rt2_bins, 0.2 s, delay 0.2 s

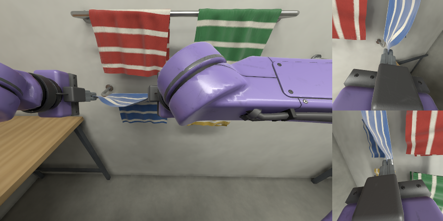R 431 -51 1094, 87 10 -48, 49 -9 86, 2. L 477 163 1089, 85 -16 -50, -49 9 -87, 2. Base. Head -10 35. Camera 137 -15 1249, 81 -14 -57, -17 -98 0

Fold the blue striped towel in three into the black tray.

0 128 128 143 128 128 128 242 129 128 143 128 128 128 246 128 128 128 128 128
